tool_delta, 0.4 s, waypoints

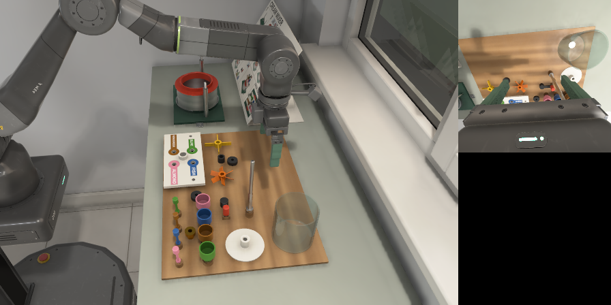R 98 588 696, 0 100 1, 12 1 -99, 110. Base. Camera 773, 0 66 75, 100 0 0

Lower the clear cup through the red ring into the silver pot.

R541643526500500500500 B500500500
